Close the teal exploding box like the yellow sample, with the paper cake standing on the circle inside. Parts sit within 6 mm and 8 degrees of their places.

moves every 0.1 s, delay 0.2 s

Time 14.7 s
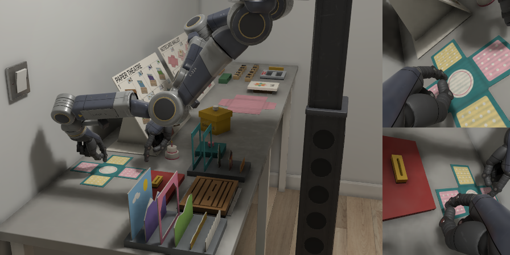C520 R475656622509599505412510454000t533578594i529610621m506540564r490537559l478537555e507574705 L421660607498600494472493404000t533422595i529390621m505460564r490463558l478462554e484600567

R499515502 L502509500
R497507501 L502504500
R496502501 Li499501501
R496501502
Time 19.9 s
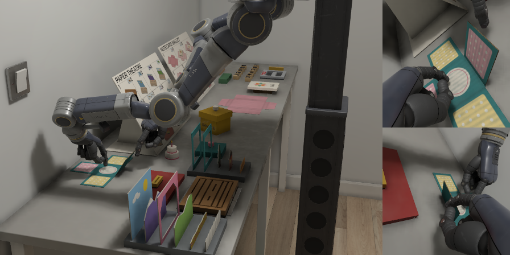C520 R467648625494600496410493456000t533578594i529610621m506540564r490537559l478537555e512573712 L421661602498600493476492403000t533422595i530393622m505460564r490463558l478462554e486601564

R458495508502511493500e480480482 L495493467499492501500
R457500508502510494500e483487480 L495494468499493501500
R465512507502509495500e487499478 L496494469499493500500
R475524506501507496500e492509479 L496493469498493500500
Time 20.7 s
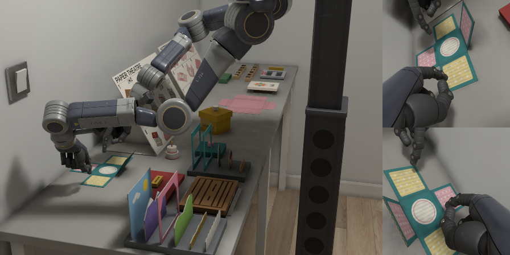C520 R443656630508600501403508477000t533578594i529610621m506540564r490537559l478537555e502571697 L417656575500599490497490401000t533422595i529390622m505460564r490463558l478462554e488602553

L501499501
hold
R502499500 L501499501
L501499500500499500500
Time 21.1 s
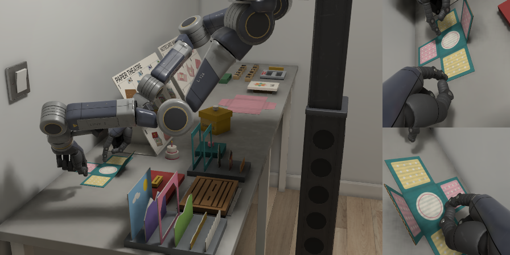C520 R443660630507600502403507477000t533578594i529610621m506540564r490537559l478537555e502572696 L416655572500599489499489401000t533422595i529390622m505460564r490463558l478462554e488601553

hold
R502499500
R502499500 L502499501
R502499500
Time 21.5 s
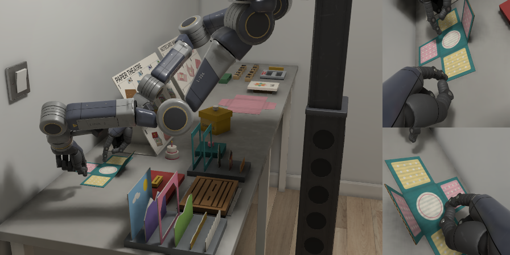C520 R443660630507600502403507477000t533578594i529610621m506540564r490537559l478537555e502572696 L416655572500599489499489401000t533422595i529390622m505460564r490463558l478462554e488601553

hold
hold
R502508498 L503513499
R503516497500499501500 L505526499
R503515498 L505524501
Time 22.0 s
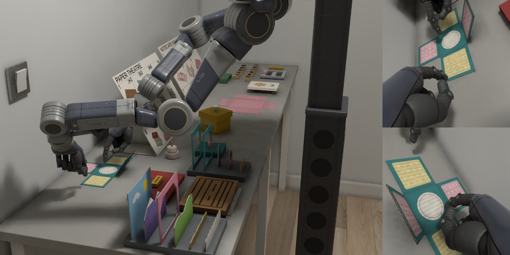C520 R444661629507600502403507477000t533578594i529610621m506540564r490537559l478537555e502573696 L417657572500599489499489401000t533422595i529390622m505460564r490463558l478462554e489602553

R502509500 L503514503
R501504500 L503506504
R502503501500500499500 L502502505
Ri501499501 L502501505
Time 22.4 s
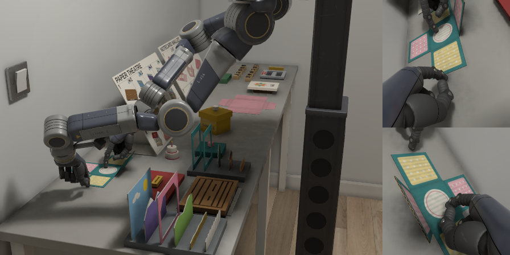C520 R444665628506600501403506476000t533578594i528610621m506540564r490537559l478537555e503576694 L418665572500599490499490401000t533422595i529390622m505460564r490463558l478462554e489602554

L502501504
L502500504
L502498503i500497499
L502493503i500496498
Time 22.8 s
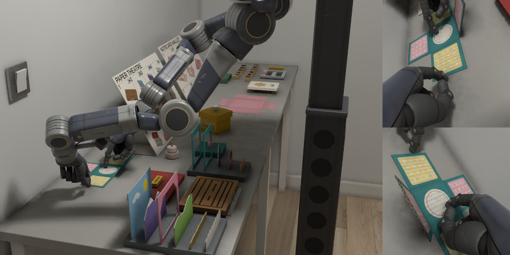C520 R444665628506600501403506476000t533578594i528610621m506540564r490537559l478537555e503576695 L418665574500600490500490400000t533422595i529393622m505460564r490463558l478462554e489603554

Ri501499500 L503487504
L503483505i501494498
L503482507i501494498
L504482509i501493497
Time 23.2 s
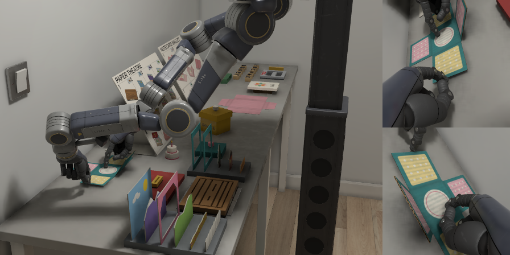C520 R444665628505600501403505476000t533578594i528610621m506540564r490537559l478537555e503577695 L419660575500599489499489401000t533422595i528395623m505460564r490463558l478462554e490603554

L504484509i501491497
L502491502503500500500
L499500494505500500500i502491497
L498513488507500500500i502492496
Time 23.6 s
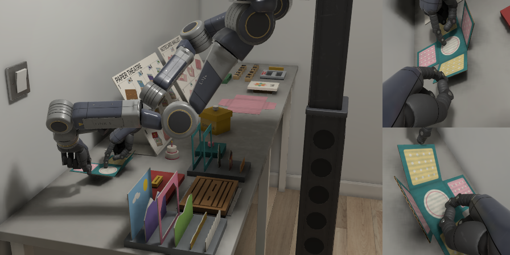C520 R444665628505600501403505476000t533578594i529610621m506540564r490537559l478537555e503576695 L419654577500600491499491400000t533422595i528392622m505460564r490463558l478462554e491604555

Ri501499501 L497522487508500500500i501494497
L497526492507500500500i500497498
L498525498506500500500i500497499
L500515501i500498499
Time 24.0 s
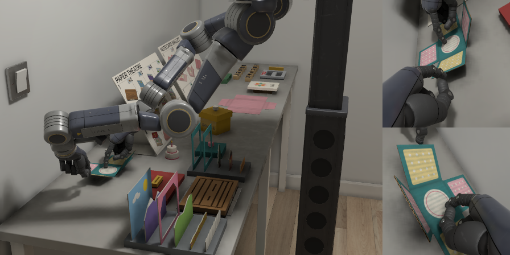C520 R444665628505600501403505476000t533578594i529610622m506540564r490537559l478537555e503576695 L418663572500600502499502400000t533422595i530386619m505460564r490463558l478462554e488601553

Ri501500500 Li500497499
L501499502i500499500
hold
L501498502i500499500
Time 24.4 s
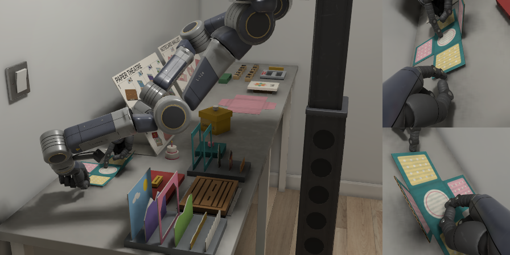C520 R444665628505600501403505476000t533578594i529610622m506540564r490537559l478537555e503577695 L417667572500600505499505400000t533422595i529387620m505460564r490463558l478462554e487600553

R502504500 L501491501
Ri502500499 L501483501
L500481500496499500500
R502504501 L500482499492499500500i499502500
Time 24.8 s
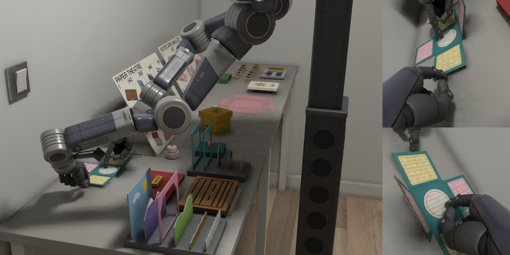C520 R444665628505600501403505476000t533578594i529610622m506540564r490537559l478537555e504577695 L418664572500600505499505400000t533422595i529388621m505460564r490463558l478462554e488601553

Ri501499500 L500483498490500500500
Ri501498501 L500487498490500500500i500502501
Ri501500501 L501504500
Ri500500501 L502521503498500500500
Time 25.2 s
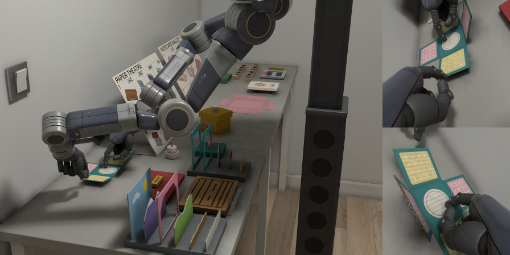C520 R444666629505600501403505476000t533578594i530610620m506540564r490537559l478537555e504577695 L417657571500600493500493400000t533422595i529389621m505460564r490463558l478462554e489602553

R502504500i500499501 L502523503i500501500
L501515503
L501507504
L502502505
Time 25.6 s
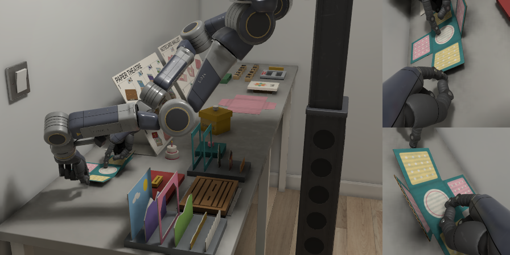C520 R444666628505600500403505476000t533578594i529610622m506540564r490537559l478537555e504577695 L418664572500599489500489401000t533422595i529390622m505460564r490463558l478462554e489602554

L502501505
L502500505
L502499504
L502497503i500497499
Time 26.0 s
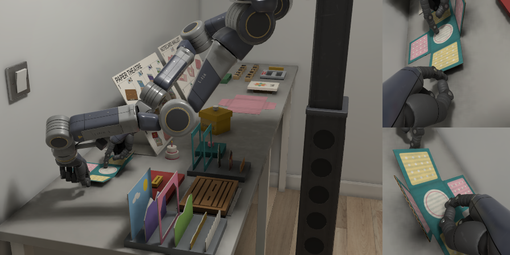C520 R444666628505600500403505476000t533578594i529610622m506540564r490537559l478537555e504577695 L418665574500599490500490401000t533422595i529392622m505460564r490463558l478462554e489603555

L502493504e501500497
L502488504i501495498
Ri501500499 L502485505i501494498
L503483507i501494498
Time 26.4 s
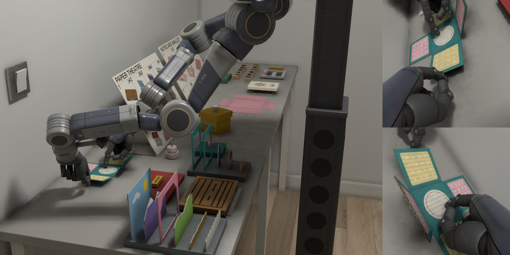C520 R444665628505600500403505476000t533578594i529609622m506540564r490537559l478537555e504577695 L418663575500599490500490401000t533422595i528394623m505460564r490463558l478462554e490603554

L503483508i501495498
Ri501498501 L503485507
Ri501500500 L501491500503500500500
Ri500499501 L498499491506500500500
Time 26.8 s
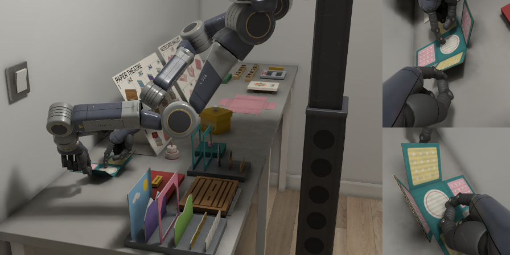C520 R444666628505600500403505476000t533578594i529610620m506540564r490537559l478537555e504577695 L419656577500599490500490401000t533422595i529388621m505460564r490463558l478462554e491604554

Ri500498501 L496512485507500500500i500502501
L496522485507500500500i500503501
L497526492507500500500
Ri500498501 L499525498506500500500
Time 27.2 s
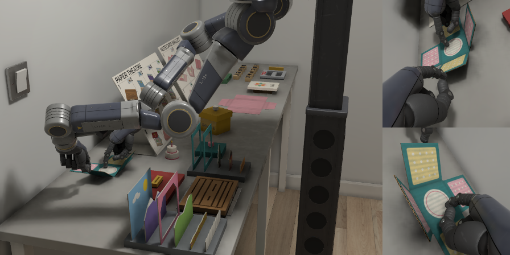C520 R444666628505600500403505476000t533578594i529610621m506540564r490537559l478537555e504577695 L418658574500600498500498400000t533422595i529388621m505460564r490463558l478462554e489602553

L500516501504500500500
hold
hold
hold
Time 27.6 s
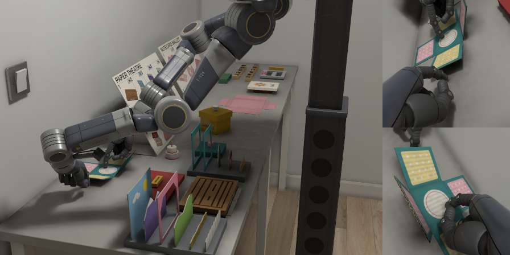C520 R444666628505600500403505476000t533578594i529610621m506540564r490537559l478537555e504577695 L417667573500600506500506400000t533422595i529390621m505460564r490463558l478462554e486599553

L502498504
L504495508499500500500
L504490509500500500500
L504486509502500500500
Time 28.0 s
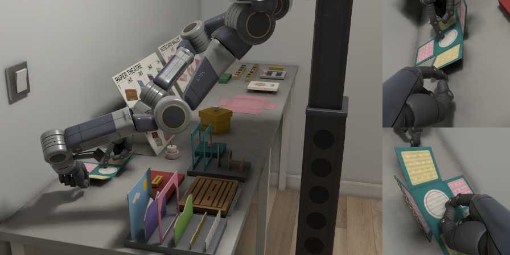C520 R444666628505600500403505476000t533578594i529610621m506540564r490537559l478537555e504577695 L418666574500600506500506400000t533422595i529390621m505460564r490463558l478462554e488601553

L505484513503500500500
Ri501499501 L507483518503500500500i500498499
L508486523503500499500i500497499
L509489526503500499500
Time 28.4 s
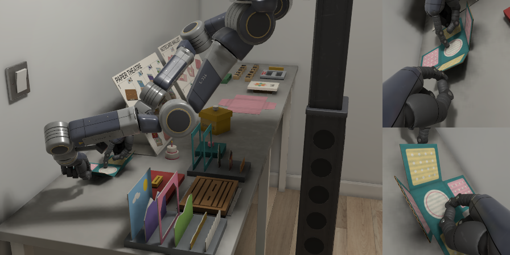C520 R444666628505600500403505476000t533578594i528610621m506540564r490537559l478537555e504577695 L419660578499600509500509400000t533422595i529392622m505460564r490463558l478462554e491604554

L507491525503500500500
L507494523
L507498522501500500500i500501500
Ri501499500 L508501522
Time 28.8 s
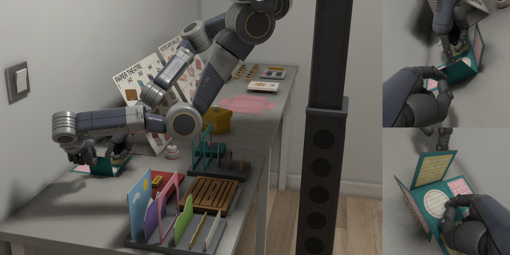C520 R444666628505600500403505476000t533578594i529610622m506540564r490537559l478537555e504577695 L422655589500599513500513401000t533422595i529389621m505460564r490463558l478462554e494607558

Ri501500500 L506502517
Ri501499500 L503502509
L499499495
L495497481
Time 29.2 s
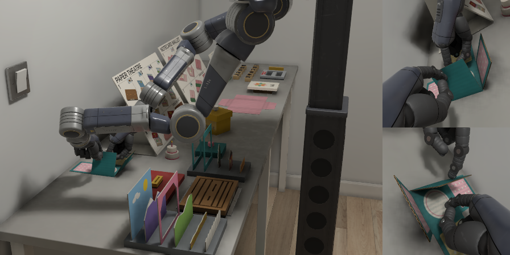C520 R444666628505600500403505476000t533578594i529610621m506540564r490537559l478537555e504577695 L425656598500599513500513401000t533422595i529391621m505460564r490463558l478462554e496609560

Ri500499501 L491501468499500500500
L489505462498500500500
L489502464497500500500
L492495472497500500500
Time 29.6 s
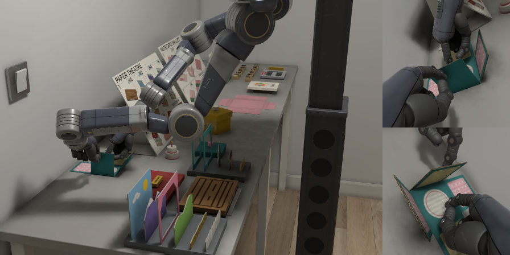C520 R444666628505600500403505476000t533578594i529610622m506540564r490537559l478537555e504577695 L421656586500599512500512401000t533422595i529391621m505460564r490463558l478462554e493606557

L496482485
L499473496
Ri500499500 L500480500
hold
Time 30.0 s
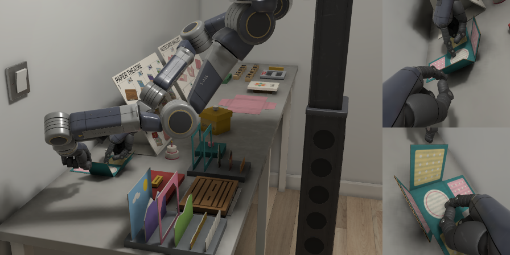C520 R444666628505600500403505476000t533578594i529610622m506540564r490537559l478537555e504577695 L419651578500600510500510400000t533422595i529391621m505460564r490463558l478462554e490603554

Ri500499500 L501499500
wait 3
Ri501499500
L500500501
L499500501
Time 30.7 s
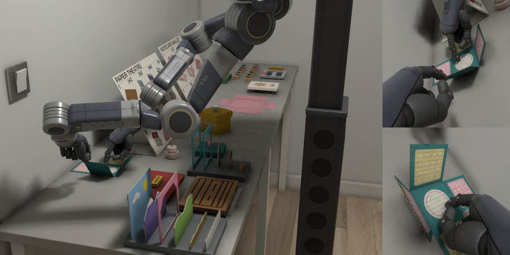C520 R444666628505600500403505476000t533578594i529610621m506540564r490537559l478537555e504577695 L419648578500600509500509400000t533422595i529391621m505460564r490463558l478462554e490603553

hold
Ri500498501
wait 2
Lt500501502
Lt499515515i496501501m500499501r500500501
Lt493547530i491502502m501499505l501500501
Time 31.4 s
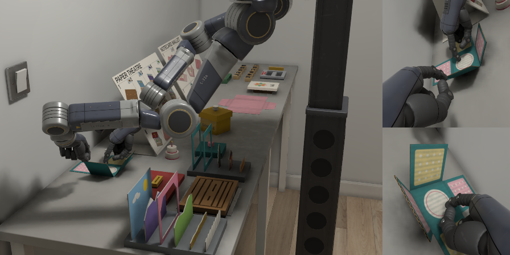C520 R444666628505600500403505476000t533578594i529610621m506540564r490537559l478537555e504577695 L419648578500600509500509400000t533423596i528390621m505460564r490463558l478462554e490603553

Lt487573527i492504503m501499506r500498505l501499503
Lt487566514i492503502m501498508r500499504
Lt488547499i494503501m500498505l501500502
Lt493523495m500498503r500500502l501500502
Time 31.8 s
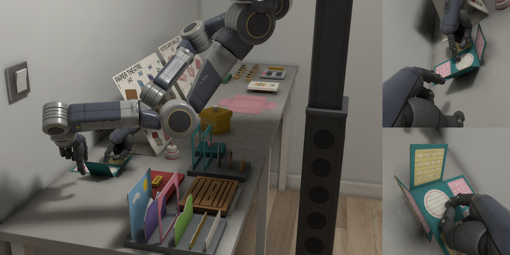C520 R444666628505600500403505476000t533578594i529610621m506540564r490537559l478537555e504577695 L419648578500600509500509400048t522489628i519393624m506459571r490461562l478462557e490603553

hold
Ri500497501 Lt499504499r500499501
L501499503499498500500t500489501i500508501r500498502l500499501
L500499507497494500500t500484500i500512501
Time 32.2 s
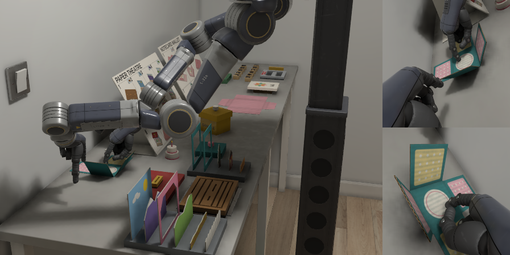C520 R444666628505600500403505476000t533578594i529610621m506540564r490537559l478537555e504577695 L419648578500600509500509400071t515512623i515395624m506457574r490461564l479462559e490603553

L500500511495492499500t500485497i500513500
Ri500497502 L500500516495491499500t500489492i500513491e505505504
L499499518495490499500t500494493i500512486
L499499519495490499500t500497495i500504492
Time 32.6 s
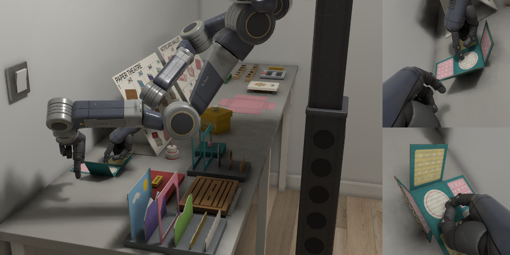C520 R444666628505600500403505476000t533578594i529610622m506540564r490537559l478537555e504577695 L418648583501600503513502401041t515492619i515415620m506457574r490460566l479461560e493605555

Ri501498501 L499500520495491499500t500496493i500502495
Ri501499500 L498500519495491499500t500490496i501507500m500500499r500500499l500500499
L498500519495491499500t500498496i500502497m500500501r500501500l501500500
L499500519495490499500t500493499i501506498m500500499r500500499l500500499
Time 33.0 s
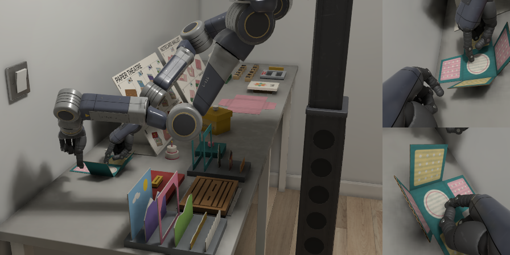C520 R444666628505600500403505476000t533578594i529610622m506540564r490537559l478537555e504577695 L417648590503600496525495403033t515486612i515420613m506457574r490460566l479461559e494607559

Ri500498501 L499500519495490499500t501486497i502513496m500500497r500500497l500500498
L498500519495491499500t500499500i500501500m500499500r500499500l500500501
L498504518495491499500t500508499i499492500m500500502r500500502
L499510517495491500500r500500502
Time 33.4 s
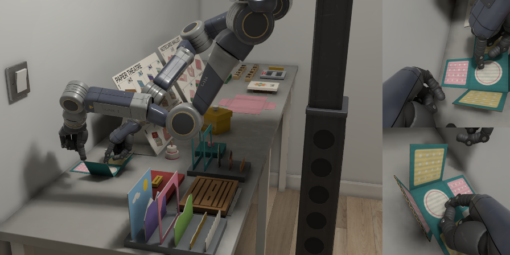C520 R444666628505600500403505476000t533578594i529610622m506540564r490537559l478537555e504577695 L417648598506599489539487409017t516476610i517430610m506456572r490460564l478461558e494607562

R505504496 L500518513497494500500
R509504489i500499500 L500524506499497500500t500502499
R512504483e495500487 L500521501
R513503481 L501510500500500500500
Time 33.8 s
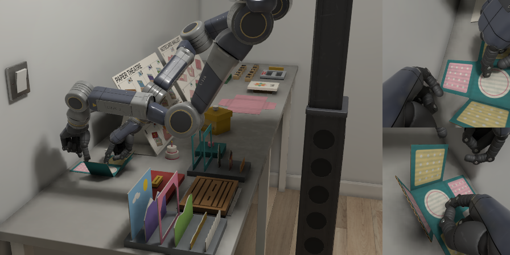C520 R445666626505600500403505476000t533578594i528613620m506540564r490537559l478537555e503577694 L416657604508598485548483414034t515487610i515420611m506457574r490460566l479461560e494608565

R513503480i502494502
R514503480 L501499500
R514503481i502493502
R514503481i502493502
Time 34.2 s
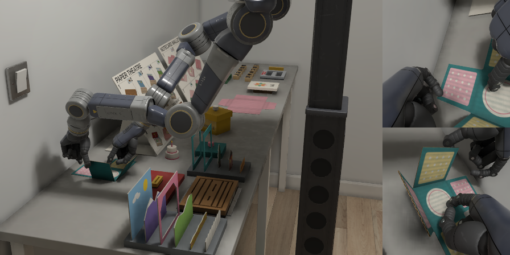C520 R449666619505600501403505476000t533578594i528613620m506540564r490537559l478537555e502578689 L416658604508598485547483414034t515487609i515420611m506457574r490460566l479461560e495608565

R514503481i502492503
R514503481
R512503484e497500487
Ri502493503e497498492
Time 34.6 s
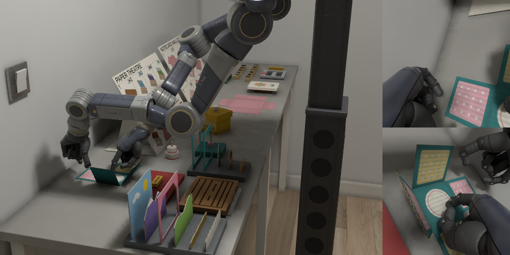C520 R453666611505600501403505477000t533578594i528611621m506540564r490537559l478537555e502580684 L416659604508598485547483414034t515487609i515420611m506457574r490460566l479461560e495608565

hold
Ri502493502
Ri502494502
L501507501500501500500
Ri502493502 L502520502500504500500
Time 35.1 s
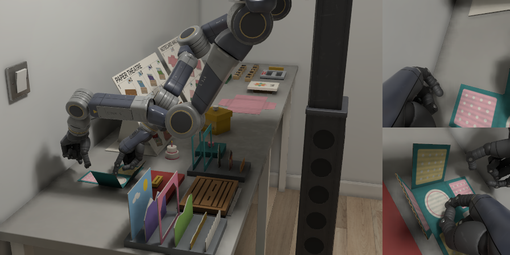C520 R454666609505600501403505476000t533578594i529610621m506540564r490537559l478537555e501579683 L416659604508598485547483414034t515487609i515420611m506457574r490460566l479461560e495608565

L504525502500504500500
Ri501493502 L504519500500502500500
L505511499
L506504499
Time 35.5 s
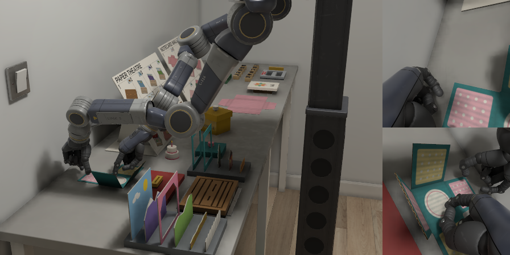C520 R454666609505600501403505477000t533578594i529610621m506540564r490537559l478537555e501579683 L416667604508598484543482412034t515487609i515420610m506457574r490460566l479461560e495608566

L507503498
L507503497
L506502498
L505500498
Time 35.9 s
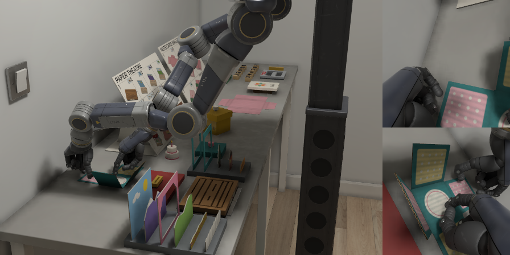C520 R454666609505600501403505476000t533578594i529610621m506540564r490537559l478537555e501579683 L418667604507599485544483412034t515487609i515420610m506457574r490460566l479461560e497609566

L504496498
R504504500 L504492499i500501501
L505486499
L507483498
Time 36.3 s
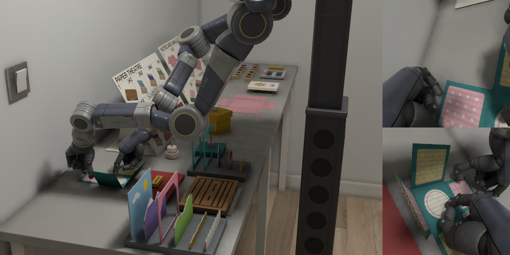C520 R454665609505600500403505476000t533578594i529609621m506540564r490537559l478537555e501579683 L419666603508599485544483412035t515487609i515418611m506457574r490460566l479461560e497610565

L508483498i501503500
L509484497i501504499
Ri500495501 L506488498i501505499
Ri499496501 L498494501
